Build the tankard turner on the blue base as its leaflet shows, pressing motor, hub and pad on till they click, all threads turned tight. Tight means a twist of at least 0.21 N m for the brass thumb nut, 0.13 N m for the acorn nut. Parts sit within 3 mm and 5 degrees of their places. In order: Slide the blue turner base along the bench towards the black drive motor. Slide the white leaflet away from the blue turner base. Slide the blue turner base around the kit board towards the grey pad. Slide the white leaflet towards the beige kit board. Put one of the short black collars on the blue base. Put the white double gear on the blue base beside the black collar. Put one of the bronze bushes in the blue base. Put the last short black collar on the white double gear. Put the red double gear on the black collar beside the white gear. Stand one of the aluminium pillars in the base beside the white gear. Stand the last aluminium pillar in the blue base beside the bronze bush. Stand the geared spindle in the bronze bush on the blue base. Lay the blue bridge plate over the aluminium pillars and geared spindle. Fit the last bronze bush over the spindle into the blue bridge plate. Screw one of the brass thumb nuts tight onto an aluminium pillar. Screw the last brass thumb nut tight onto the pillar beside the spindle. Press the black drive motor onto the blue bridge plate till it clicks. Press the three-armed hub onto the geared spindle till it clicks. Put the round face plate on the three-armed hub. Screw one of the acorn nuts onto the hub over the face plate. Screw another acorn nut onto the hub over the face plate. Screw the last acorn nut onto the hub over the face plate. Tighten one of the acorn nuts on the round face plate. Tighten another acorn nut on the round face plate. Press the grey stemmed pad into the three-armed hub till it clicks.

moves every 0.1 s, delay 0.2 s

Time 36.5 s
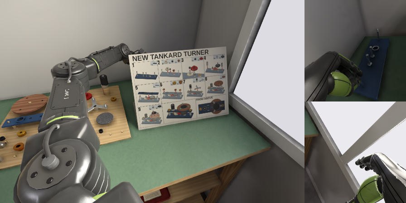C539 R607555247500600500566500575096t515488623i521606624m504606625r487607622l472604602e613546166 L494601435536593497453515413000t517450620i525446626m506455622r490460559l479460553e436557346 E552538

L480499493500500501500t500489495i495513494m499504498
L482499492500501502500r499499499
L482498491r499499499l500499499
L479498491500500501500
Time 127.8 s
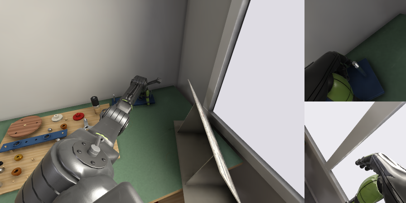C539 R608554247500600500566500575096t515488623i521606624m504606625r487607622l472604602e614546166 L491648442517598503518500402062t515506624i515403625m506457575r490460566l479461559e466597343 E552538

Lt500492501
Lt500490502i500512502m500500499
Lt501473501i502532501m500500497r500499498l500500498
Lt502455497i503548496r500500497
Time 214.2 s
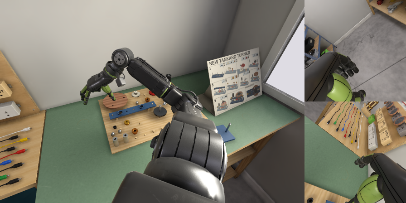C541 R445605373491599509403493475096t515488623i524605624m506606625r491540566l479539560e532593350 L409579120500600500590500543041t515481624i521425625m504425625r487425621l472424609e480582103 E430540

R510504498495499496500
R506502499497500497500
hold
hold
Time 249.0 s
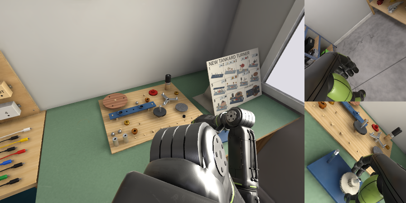C540 R552638353500600501443499582048t515515625i524578625m506578625r490541565l478540558e557623271 L408579120500600500590500543041t515481624i521425625m504425625r487425621l472424609e479582104 E430540

R495473518500497500500l500499501
R491482534500495500500
R487496548500493500500
R485503554500492500500
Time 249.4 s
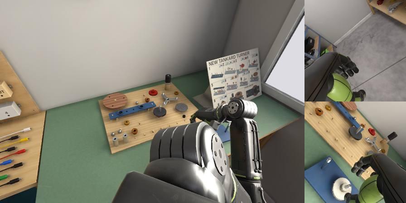C540 R551628359500600501440499580047t515516624i524578625m506578625r490540566l479539559e563619282 L408579120500600500590500543041t515481624i521425625m504425625r487425621l472424609e479582104 E430540

R484504555500492499500e499492551
R482503554500492499500
R479503553500491500500
R474504550501491500500
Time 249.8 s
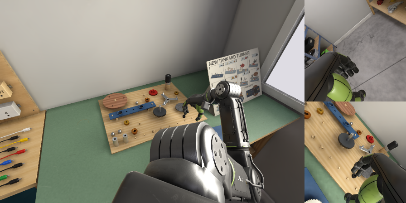C540 R545629381500600500431500573047t515516624i524578625m506578625r490540566l479539559e563615304 L408579120500600500590500543041t515481624i521425625m504425625r487425621l472424609e479582103 E430540

R469504546501491500500
R463504541501492500500
R457503537501492500500
R453504532501491499500
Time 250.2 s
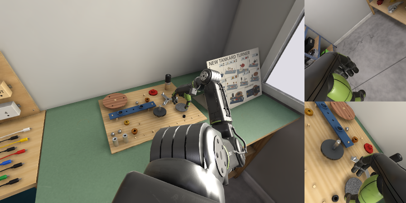C541 R533631402500600500422500563047t515516624i524578625m506578625r490540566l479539559e558609323 L408579120500600500590500543041t515481624i521425625m504425625r487425621l472424609e479582103 E430540

R450503527501491500500
R448503524501492500500
R448504522501492500500
R450504521500492501500
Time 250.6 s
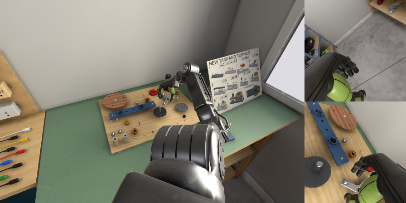C541 R513632415500600500414500552047t515516624i524578625m506578625r490540566l479539559e548603337 L409579120500600500590501543041t515481624i521425625m504425625r487425621l472424609e479582103 E430540

R455503519500493501500
R469507513501496501500
R485512505
R494510500
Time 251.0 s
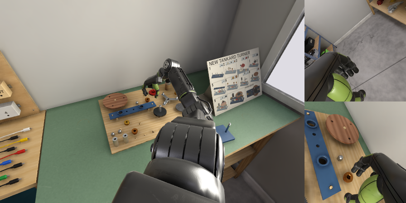C541 R493634423501600499409501542047t515516624i524578625m506578625r490540566l479539559e537596347 L409579120500600500590500543041t515481624i521425625m504425625r487425621l472424609e480582103 E430540

R498504500501499500500
hold
R499499499500500500500
R499499499
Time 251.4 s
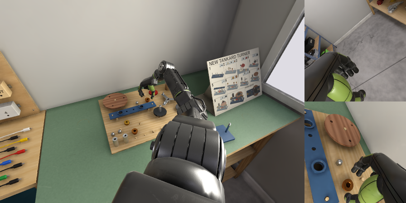C541 R491638424500600500409500541047t515516624i524578625m506578625r490540566l479539559e535597347 L409579120500600500590501543041t515481624i521425625m504425625r487425621l472424609e480582103 E430540

Rt500504500i500497500m500497500
R500503499i500498500m500498500
R500508499t500502500m500498500
R500511499t500504499i500498500m500498499
R499510500t500501500m500498500
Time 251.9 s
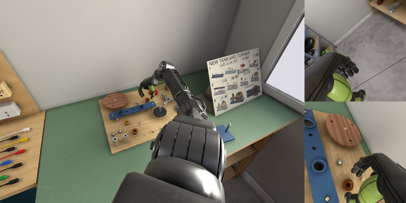C541 R491639424500600500409500541042t515519624i524576625m506576625r490540566l479539559e535598346 L409579120500600500590500543041t515481624i521425625m504425625r487425621l472424609e480582103 E430540

R499507500t500504500m500498500
Rt500499500i500499500m500500501
R500500499t500499500
hold
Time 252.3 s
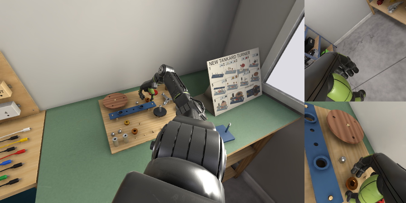C541 R491643424500600500409500541038t515521624i524574625m506574625r490540566l479539559e535599346 L409579120500600500590500543041t515481624i521425625m504425625r487425621l472424609e480582103 E430540

hold
hold
Rt500504500i500496500m500494499
hold
Rt500504500i500496500m500495500
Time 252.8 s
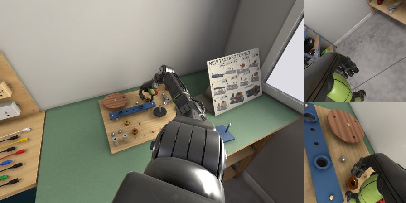C541 R491643424500600500409500541038t515521624i524573625m506573625r490540566l479539559e535599346 L409579120500600500590501543041t515481624i521425625m504425625r487425621l472424609e480582103 E430540

Rt500504500i500496500m500496500
Ri500496500m500496500
Rt500503500i500496500m500495500
Rt500499500i500496500m500501500
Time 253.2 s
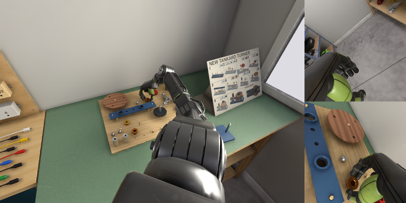C541 R491643424500600500409500541027t515525624i524568625m506567625r490540566l479539559e535599346 L409579120500600500590500543041t515481624i521425625m504425625r487425621l472424609e480582103 E430540

Ri500496500m500501500
Ri500496500
Rt500503500i499500500m500498500
Rt501509498i499499499m500495498r500500498l500501498
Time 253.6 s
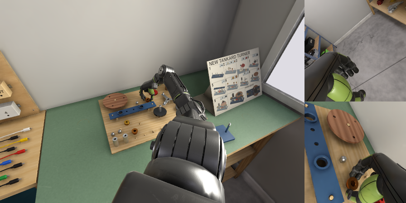C541 R491643424500600500409500541027t515524624i524564625m506567625r490540566l479539559e535599346 L409579120500600500590500543041t515481624i521425625m504425625r487425621l472424609e480582103 E430540

Ri499499499m500495499r500500497l501500497
Rt500508498i500497499l501501497
Rt500509498i500495499m499495498r500500497l501501497
Rt500510498i499494499m499494498r500500497
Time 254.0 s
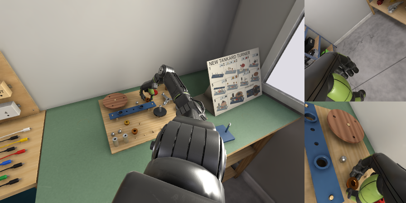C541 R491643424500600500409500541024t516527624i523565625m507566625r490540563l479539557e535599346 L409579120500600500590500543041t515481624i521425625m504425625r487425621l472424609e480582103 E430540

Rt500511498l500500498
Rm500494498r500500497l500500498
R499495500t500513497i500494498m500493498l500500498
R499486500r500501497l500501498
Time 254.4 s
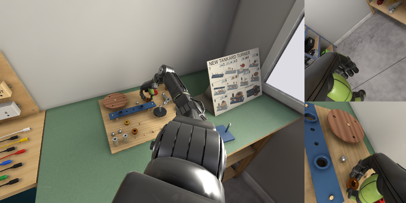C541 R491643424500600500409500541023t515527624i523564625m506565625r490540560l479540554e535599346 L409579120500600500590500543041t515481624i521425625m504425625r487425621l472424609e480582103 E430540

R504479496500501500500l500501498
R514477487500503500500t501514496r500501498
R526480477500505500500m500492497
R536486469500507500500t501515496r499501499l500501499
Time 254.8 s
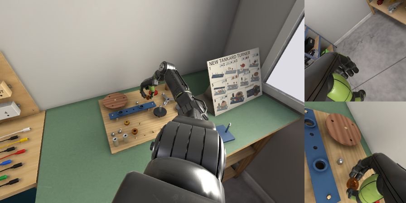C541 R494636422500600500410500543022t515527624i524563625m506565625r490541558l479541552e539599344 L409579120500600500590500543041t515481624i521425625m504425625r487425621l472424609e480582103 E430540

R542492465499508500500t501516495i498493498m500491496
R544494464499508500500r499501499
R543495465499508500500t502516496r500501499
R543496464499508500500
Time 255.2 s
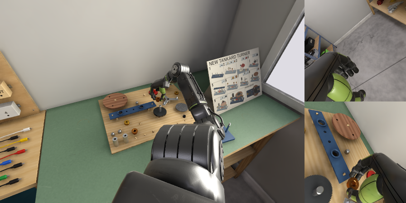C541 R511631408500600500415499553022t515527624i524563625m506565625r490542557l478542551e552607331 L409579120499600500590501543041t515481624i521425625m504425625r487425621l472424609e479582103 E430540

R543497464500508500500
R543498464499508500500
R543499465499508499500
R543500465499508499500
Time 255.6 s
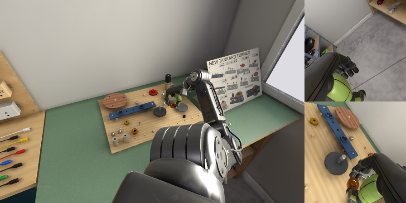C540 R530630393499600501423499563022t515527624i524563625m506565625r490542556l478542551e561613314 L409579120499600500590501543041t515481624i521425625m504425625r487425621l472424609e479582103 E430540

R543501465499508500500
R543502465499508500500
R542503466499508500500
R542503466500508500500t500516495r500501500e504502464
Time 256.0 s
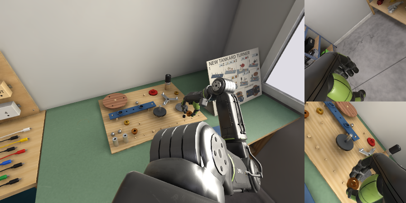C540 R549630378500600500431499572022t515527624i524563625m506565625r490542556l478542551e566615297 L408579120499600500590501543041t515481624i521425625m504425625r487425621l472424609e479582103 E430540

R541503467500507500500e502501467
R538503469499507500500
R531505475499506499500
R518510486
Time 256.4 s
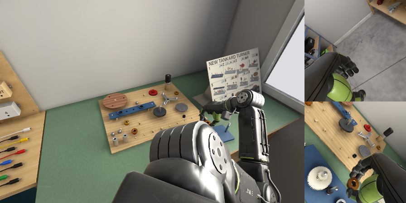C540 R567632363499600500440499580022t515527624i523563625m506565625r490543556l478542551e568615282 L408579120500600500590500543041t515481624i521425625m504425625r487425621l472424609e479582104 E430540

R506512496500501500500
R501508500
hold
hold
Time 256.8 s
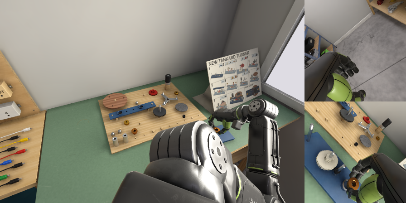C540 R573636359499600501442499582022t515527624i523563625m506565625r490543556l478542551e567616277 L408579120500600500590500543041t515481624i521425625m504425625r487425621l472424609e479582104 E430540

hold
R499500501
R498502501
R497504502
R497505502
R498505501
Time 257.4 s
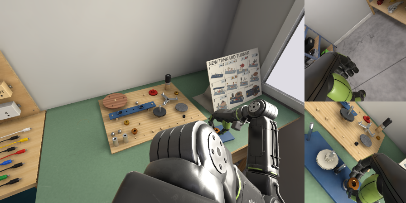C540 R572637360499600500442499582022t515527624i523563625m506565625r490543556l478542551e566616277 L408579120500600500590500543041t515481624i521425625m504425625r487425621l472424609e479582104 E430540

R499505501
R499505501
R499505501
R499505500
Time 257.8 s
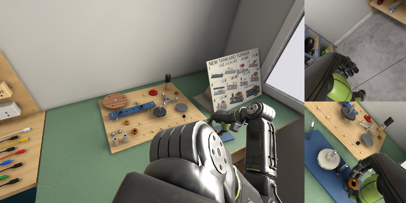C540 R572639360499600500442499582022t515527624i523563625m506565625r490543556l478542551e566617277 L408579120500600500590500543041t515481624i521425625m504425625r487425621l472424609e479582104 E430540

R500506500
R500506501
R499505501
R499504501
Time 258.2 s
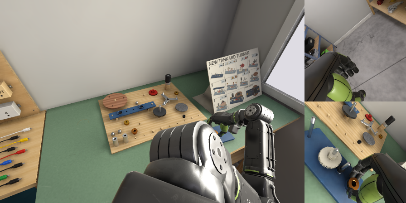C540 R572642360499600500442499582022t515527624i523563625m506565625r490543556l478542551e565617277 L408579120500600500590500543041t515481624i521425625m504425625r487425621l472424609e479582104 E430540

R499499501
hold
hold
R500500501
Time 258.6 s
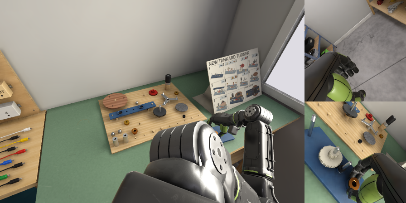C540 R572642360499600500442499582022t515527624i523562625m506565625r490543556l478542551e565617277 L408579120500600500590500543041t515481624i521425625m504425625r487425621l472424609e479582104 E430540

hold
hold
Rt500508498i500497499m500496499
Rt500499500i500499500m500499500
Rt500498500i500502500m500502500
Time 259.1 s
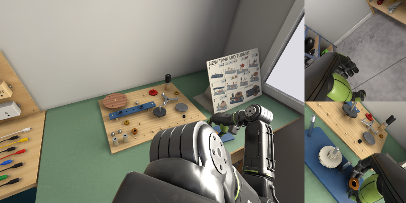C540 R572642360499600500442499582022t515527624i524562625m506565625r490543556l478542551e565617277 L408579120500600500590500543041t515481624i521425625m504425625r487425621l472424609e479582104 E430540

Rt500496500i500504500m500504500
Rt500494500i500510500m500508500r500499502l500499501
Rt500494500i500510500r500500504l501498505
Rt500497500i500507500r500499505l500498503
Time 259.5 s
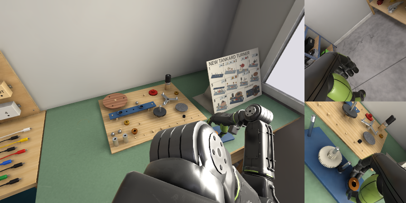C540 R572642360499600500442499582031t514523624i524567625m506569625r490543556l478542551e565617277 L408579120500600500590500543041t515481624i521425625m504425625r487425621l472424609e479582104 E430540

Rr500499503l501498506
Rr500497504
Rl501499504
R499495501r500498503l500500502
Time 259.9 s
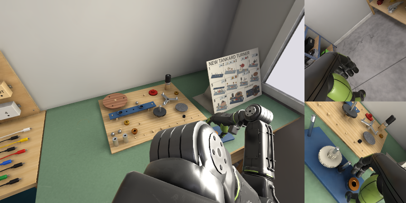C540 R572642360499600500442499582039t514519624i524574625m506574625r490541562l479539557e565617277 L408579120500600500590500543041t515481624i521425625m504425625r487425621l472424609e479582104 E430540

R499485500r500500502
R494479506500497500500r500500502l500500501
R484479517500490500500
R473486529500482500500r500501501
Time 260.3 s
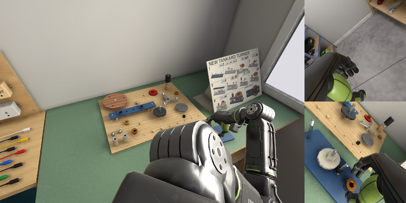C540 R571637361499600501441499581039t514520624i524574625m506574625r490540565l479539559e567616278 L408579120500600500590500543041t515481624i521425625m504425625r487425621l472424609e479582104 E430540

R465496537500477500500
R462502541500475500500
R460503542500474499500
R462503540500475499500e492489552
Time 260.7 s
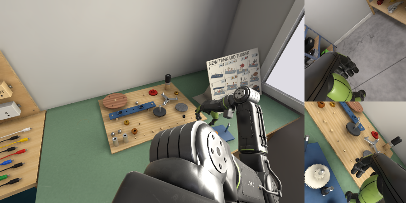C540 R557634375499600501419499558039t514520624i524574625m506574625r490540566l479539560e570612296 L408579120500600500590500543041t515481624i521425625m504425625r487425621l472424609e479582104 E430540

R464502537500477500500
R473505527500483500500
R486510514501491500500
R495510505501497500500
